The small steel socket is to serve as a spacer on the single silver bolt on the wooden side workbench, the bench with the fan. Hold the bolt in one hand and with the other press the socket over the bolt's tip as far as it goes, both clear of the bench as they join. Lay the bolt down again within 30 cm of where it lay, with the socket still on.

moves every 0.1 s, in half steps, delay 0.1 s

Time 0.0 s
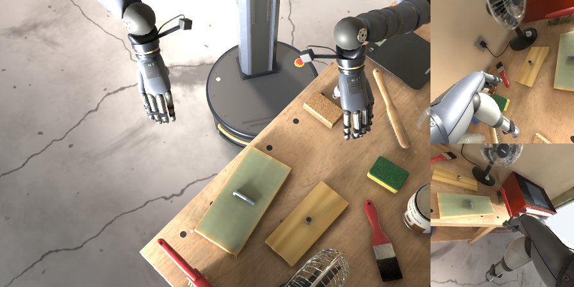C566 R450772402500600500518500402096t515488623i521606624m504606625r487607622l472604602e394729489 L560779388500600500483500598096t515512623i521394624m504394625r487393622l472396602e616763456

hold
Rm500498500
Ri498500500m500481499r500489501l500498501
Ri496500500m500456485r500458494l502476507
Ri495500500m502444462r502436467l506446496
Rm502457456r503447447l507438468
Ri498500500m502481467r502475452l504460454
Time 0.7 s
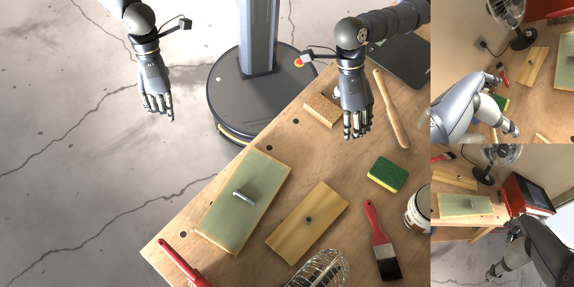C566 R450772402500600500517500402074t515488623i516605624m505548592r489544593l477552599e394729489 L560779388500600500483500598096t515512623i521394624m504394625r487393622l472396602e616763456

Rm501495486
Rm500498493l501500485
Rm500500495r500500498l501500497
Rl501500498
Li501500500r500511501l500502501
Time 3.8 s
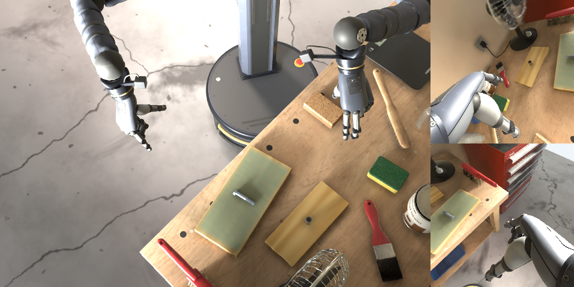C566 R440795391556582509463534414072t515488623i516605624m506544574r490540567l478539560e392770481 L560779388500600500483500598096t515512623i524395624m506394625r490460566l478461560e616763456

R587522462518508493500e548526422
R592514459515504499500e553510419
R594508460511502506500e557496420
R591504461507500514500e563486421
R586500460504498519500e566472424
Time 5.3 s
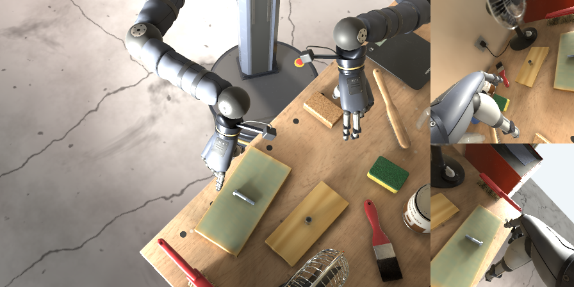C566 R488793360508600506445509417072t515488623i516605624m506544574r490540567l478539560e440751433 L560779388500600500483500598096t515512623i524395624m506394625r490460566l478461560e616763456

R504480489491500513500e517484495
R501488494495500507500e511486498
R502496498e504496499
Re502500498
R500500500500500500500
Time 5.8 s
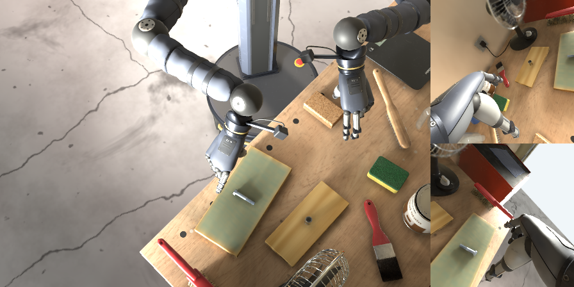C566 R489789357500600500444500417072t515488623i516605624m506544574r490540567l478539560e443748432 L560779388500600500483500598096t515512623i524395624m506394625r490460566l478461560e616763456

hold
hold
hold
R500502500t500505501i499495501 L499500496498502500500t500495501i500509501m500506500
R500504500t500512501i499489501 L496500489498504500500t500488501i500515501m500512500
R500504500i500489501 L490502480496506499500i500514500m500512500
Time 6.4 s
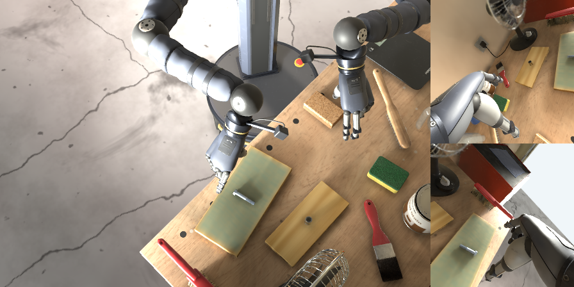C566 R489789357500600500444500417070t515489623i515604624m506544574r490540567l478539560e443749432 L560779388500600500483500599096t515511623i524397625m506395625r490460566l478461560e616763456

R500504500t500511499i500487495 L486502469492508500500t500487500i500511500m500512500
R500506502t500510493i500487488 L482502456488512500500t500487500i500512500m500512500
R500506502t500513486i501486483 L478502447486516499500t500486500i500513500m500512500
R500508500t500512484i501489487 L475504442484518499500t500487500i500512500m500512500
R500510500t501511488i502490493 L474504438484518499500t500488500i500511500m500512500
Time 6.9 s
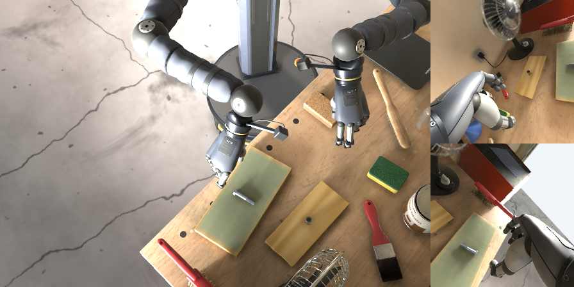C566 R489791357500600500444500417039t515508618i515581614m506544574r490540567l478539560e442749432 L556780378500600492493508599059t515491624i524419625m506415625r490460566l478461560e612764454

R500514500t501510495i500497499 L474504436484518501500t500490500i500505500m500511500
R500516500t501508497i501495498m500500499r500501498l501500498 L474504438484518501500t500497500i500504500m500505500
R500516500t500503499i500497500m500499500r500500499l501500499 L474504436482518498500t500498500m500504500
R500516502t500502499i500496500 L474504436482518498500t500501500i500501500m500501500
R500516502i500498501m500500501r500500501 L474506438484518501500t500492499i499504499m500505499r500499499l501500499
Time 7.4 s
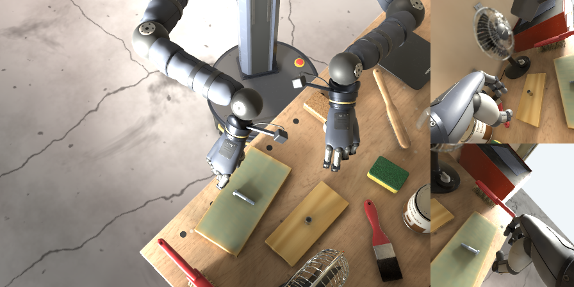C566 R489795357500600500444500417020t516522606i517571607m506544574r490540565l479539559e442752432 L548781358498597476512524596035t515479624i524429625m506428625r490460566l478461560e602765451

R500514500 L474506438484518501500t500498500i500501500m501501500r500499500l501500500
R502512500t501504499i501495498m500500499r500501500 L474508436482518500500t500493499i500504499m500504499r500500499l500500499
R502512500t501512497i502487495m500500497r500500497l500501498 L476510438482518500500t500501500i500498500m500499500r500500501l500500501
R500510500t500502500i500497499m501500500r500500499l500501500 L478522447486516499500i500498500
R500508500t500498501i499504502m500500501r500500501l500500501 L482534456488512500500t500503501e456496495
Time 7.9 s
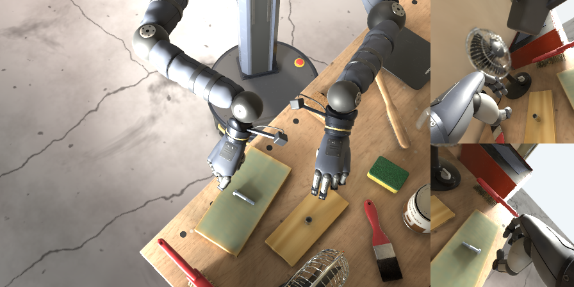C566 R489798357500600500444500417012t517527605i518565606m506543573r490540565l479539559e442753432 L541783342494593464526537589027t515474624i524432625m506432625r490460565l479461559e591765448

R500506502 L489538471492508500500e472496496
R500504502 L497534485l500500499e487500502
R500502500 L499526496e496502501
R500502500 L500516500498500500500e504502501
hold
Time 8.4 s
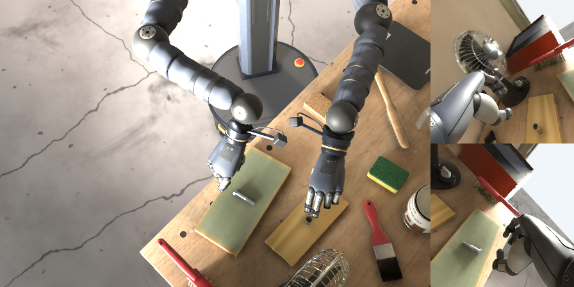C566 R489800357500600500444500417016t517525606i517569608m506543574r490540566l479539560e442754432 L538792335491591459532541585032t515477625i523430625m506430625r490460566l478461560e584764448

hold
hold
hold
R500504500 L500504500
R500516500e502512500 L500516500e500516500
R500532500e502528500 L498532500e500534500
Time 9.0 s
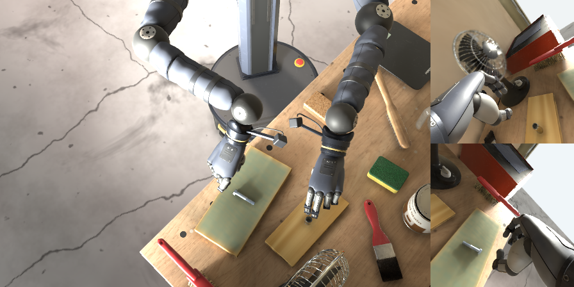C566 R489800357500600500444500417016t517525606i517569608m506543574r490540566l479539560e442754432 L539793335492591458532542585032t515477625i523430625m506430625r490460566l478461559e585765448

R502544500e502546500 L500546500e500548500
R502552500e500552500 L500552500e500550500
R500556500e500550500 L500554500e500550500
R500548500e500546500 L500548500e500546500
R500544502e500544500 L500546502e500546500
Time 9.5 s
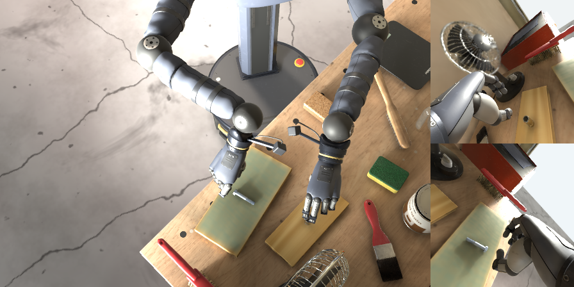C566 R489813357500600500444500417016t517525606i517569608m506543574r490540566l479539560e442766432 L539805335492591458532542585032t515477625i523430625m506430625r490460566l478461559e584777448

R500538500e500540500 L500540500e502540500
R500528500e502534500 L500528500e500534500
hold
hold
hold
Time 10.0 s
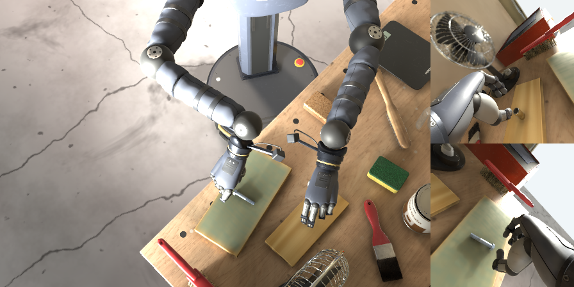C566 R489822357500600500444500417016t517525606i517569608m506543574r490540566l479539560e442775432 L538814335492591459532542585032t515477625i523430625m506430625r490460566l478461559e584786448

hold
hold
R500510500 L500510500
R500518500 L502518502
R500532500 L502532502e506506501
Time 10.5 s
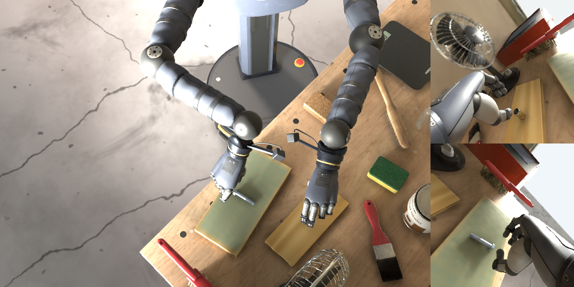C566 R489822357500600500444500417016t517525606i517569608m506543574r490540566l479539560e442775432 L538815335492591458532542585032t515477625i523430625m506430625r490460566l478461559e584786448

R500544500 L502544502e504504499
R500546500 L502544500e500508500
R500540500 L502538500e500510502
R500528500 L500528500
R500518502 L500518500
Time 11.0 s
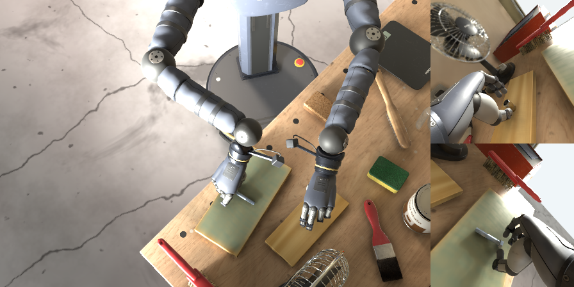C566 R489832357500600500444500417016t517525606i517569608m506543574r490540566l479539560e442780432 L539825335492591458532542585032t515477625i523430625m506430625r490460566l478461559e585788448

L500508502
Ri500501501
hold
hold
R502504500t500504501i500496501 L500502498t500494500i500504501m500504501
R502500500 L500504498
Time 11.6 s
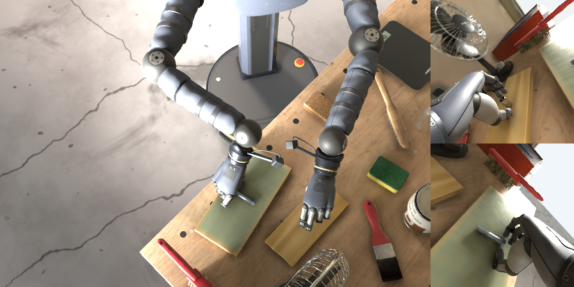C566 R489834357500600499444500417016t517525606i517569607m506543574r490540566l479539560e442780432 L539827336492591458532542585031t515476625i524430625m506430625r490460566l478461559e585789448

Lt500494500i500505500m500505500
R502502498t500503500i500495501 Lt500495500i500507500m500506500
Lt500496500i500507500m500506500
R502504500i500495500 Lt500495500i500506500m500505500
Rt501502500i501495500 Lt500497500i500507500m500506500
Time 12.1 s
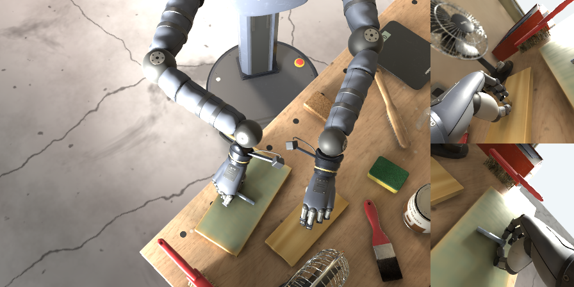C566 R489834357500600500444500417007t517530607i518562608m506543574r490540566l479539560e442780432 L539827335492591458532542585015t515469625i524439626m506438626r490460566l478461559e584790448

Rt501503500i501495500 Lt500497499i500503499m500502499
Rt500500499i500499499 Lt501490497i499505498m500504498r500500498l501499499
Rt500503498i500497498m500500499r500500498l500500498 Lt501483494i498507497m500506496r500500497l501500497
Rt500507496i501494496m500500497r500500497 Lt502481493i498508497m500507496
Rt501508497i502493497l501500497 Li499509497m500508497r500500497l501500497
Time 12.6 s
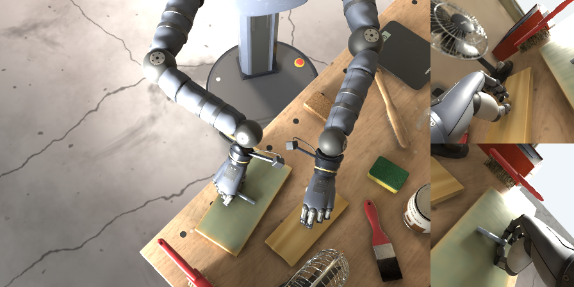C566 R489834357500600500444500417004t518532605i518559606m506543573r490540565l478539558e442781432 L539827335492591458532542585010t515466624i523441626m506440625r490460564l479461557e584790448

Rt501508497i501492497m500500497r500500497l501501497 Lr500500497
Ri501492498m500500497r500500497 Lt500487496i499506498l501499498
Rt501508497m500500497l501500498 Lt499490498i499505499m499508497r500500497l500500498
Rm500500497r500500497l500500498 Lt499490497l500500498
R500498500m500500497l500500498 L500492500t500489497i499504499r500500497l500500498
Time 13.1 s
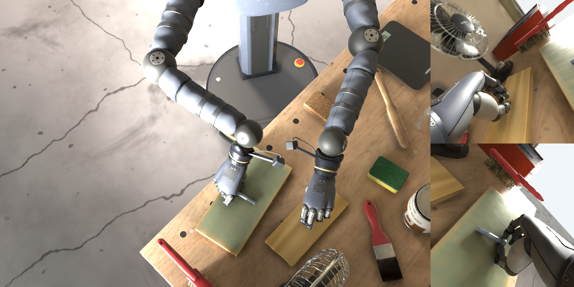C566 R489834357500600500444500417002t518533606i518558607m506543568r490540561l479540555e442780432 L539827335492591458532542585009t516466624i524443625m506440626r490460560l479460554e584790448

R500494500 L500482500m500507497r500499497l500499498
R500482500m500500497r500501497l500501498 L500462502502500502500
R500470502500498498500 L499440506505500505500
R503468507497496493500 L499438516512500513500
R505476513496492489500i502492496m500501498r500501499l500501499 L495454524518500520500i499504498r499499499l500499499
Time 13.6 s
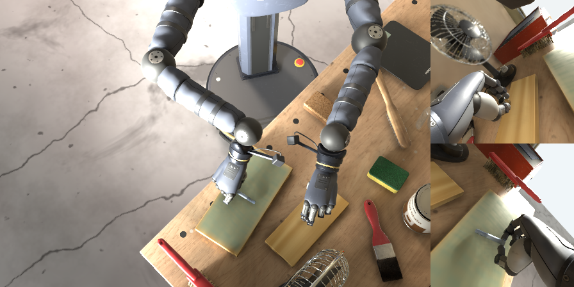C566 R490830357501600500445501417002t518533606i518558608m506543564r490541557l478541552e442779432 L538818336489591461531541586009t516466624i524443625m506440626r490459557l479460552e586786448

R507484516495488485500 L494472527524500525500
R509488516494486480500 L494478529525500526500
R509490516494486480500m500501500r499501499l500500499 L494480531525500526500t500489496r500498499
R509488516494486480500 L492478531523502527500
R509488516494486480500 L494480529523500527500
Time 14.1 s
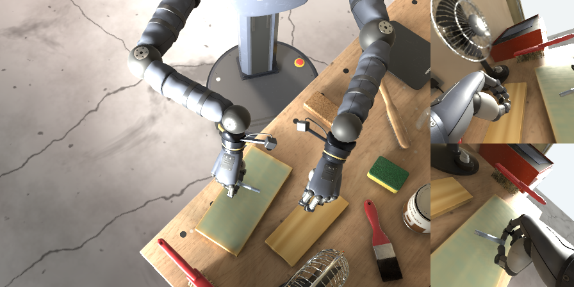C566 R493825362519598495456504410003t518533606i519558608m506545563r490542556l478542551e430780437 L535810346465592483523526594009t516465624i524443625m506440626r490457556l478459551e592783448

R509488518494486480500 L494482529525500526500
R509490518494488480500 L494482531525500526500
R509488516494488480500 L494482529525500526500
R509488516494486480500 L494482529525500526500e512496502
R509490516494486480500 L494482529524500525500
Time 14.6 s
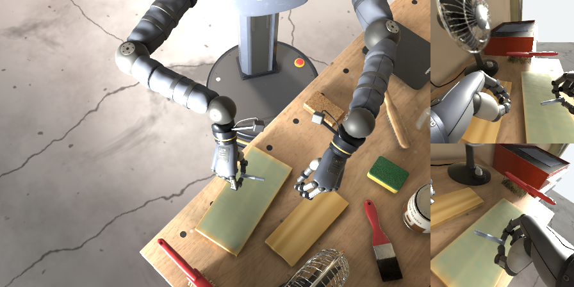C566 R496822366537593493469505405003t518533606i519558608m506545563r490542556l478542551e421783443 L533804355444582504518507598009t516466624i524443625m506440626r490457556l478459551e595783449

R509490516494486480500e474502519 L494482531524500525500
R511488516494486480500 L494484531525502526500
R509488516494486480500 L494484529525500527500
R509490516494486480500 L492484531525500527500
R509490516494488480500 L492484531524500525500
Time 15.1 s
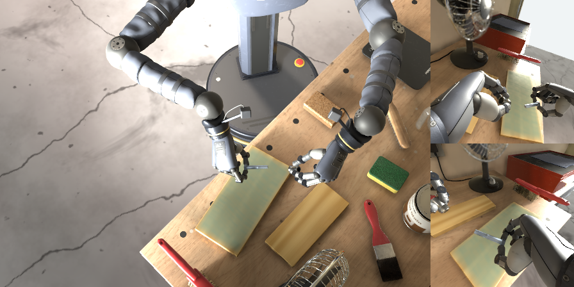C566 R499819370553585493481504402003t518533606i519558608m506545563r490542556l478542551e415784447 L531800363427565520518491598009t516466624i524443625m506440626r490457556l478459551e598785450

R509490514493488482500 L494484531524500525500
R507492514495488485500 L482496529522500523500
R506494509496490487500 L465510522517502518500
R505496507498494489500 L460520514508502510500
R501498504497496493500 L466518505504500503500
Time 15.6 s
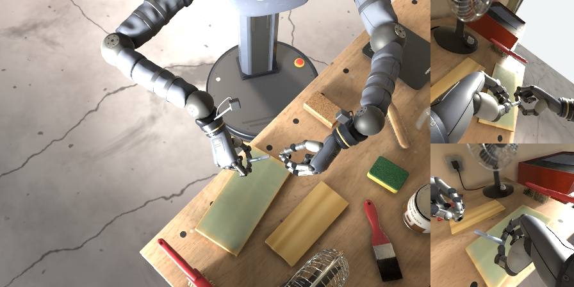C566 R502817373565576495492501400003t518533606i519558608m506545563r490542556l478542551e411786452 L524798370416545531522477595009t516465624i524443625m506440626r490457556l478459551e600791451

R502498502 L481512502
R502498502 L494504501
hold
hold
hold
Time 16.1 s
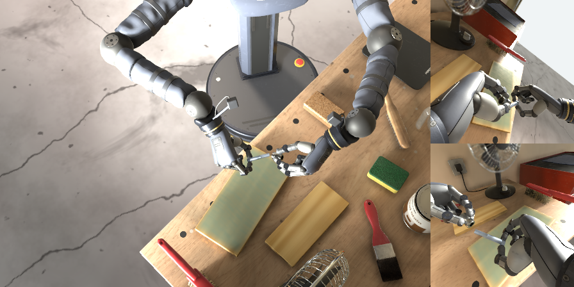C566 R502817374566575495493500400003t518533606i519558608m506545563r490542556l478542551e410787453 L521800371416545531522476595009t516465624i524443625m506440626r490457556l478459551e598793451

L500502502502498500500
L501504504504494499500t499489497i499503499m500508496
L501506506507490497500
L500508508509488498500
L499508506508490500500e514498503
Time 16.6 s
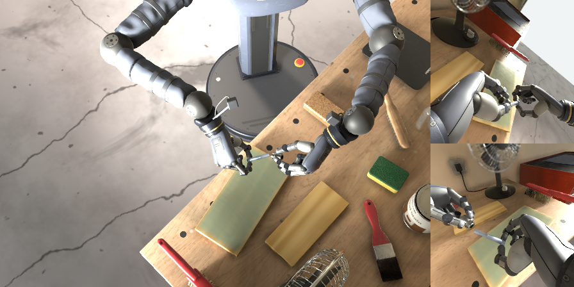C566 R502817374566575495493500400003t518533606i519558608m506545563r490542556l478542551e410787453 L521801371415544528517472595009t516466624i523443625m506440625r490457556l478459551e600794451

L499506504506494499500e510494502
hold
hold
L500498500500500500500
hold
hold
